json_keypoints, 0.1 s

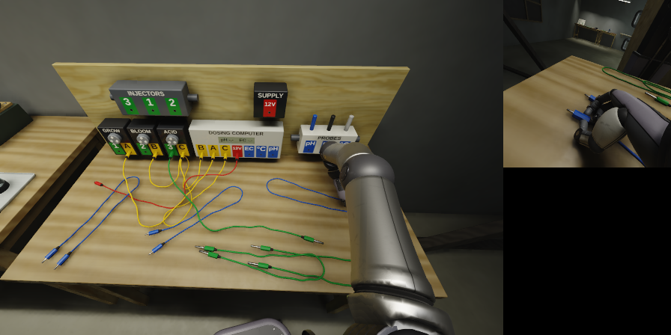R 425 -447 0, -18 -53 -83, -94 33 -1, 2, tips 14 28 89, 16 47 91, 6 36 60, -9 34 54. Base. Head -12 48. Camera 129 -18 603, 66 -14 -74, -21 -98 0
{"arm": {"points": [446.4, -383.4, 99.5, 435.4, -450.3, -0.1, 414.9, -443.2, -0.3], "thumb": [14.2, 27.6, 89.2], "index": [16.0, 47.4, 90.8], "middle": [5.6, 36.3, 60.1], "ring": [-8.6, 33.9, 53.6]}, "base": [0.0, 0.0, 0.000], "head": [-0.209, 0.836]}

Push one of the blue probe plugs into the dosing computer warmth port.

{"arm": {"points": [446.3, -383.4, 99.6, 434.5, -450.0, 0.0, 415.6, -443.4, -0.2], "thumb": [15.4, 36.1, 86.6], "index": [16.8, 38.4, 86.8], "middle": [5.6, 36.3, 57.9], "ring": [-8.6, 33.8, 52.3]}, "base": [0.0, 0.1, 0.000]}
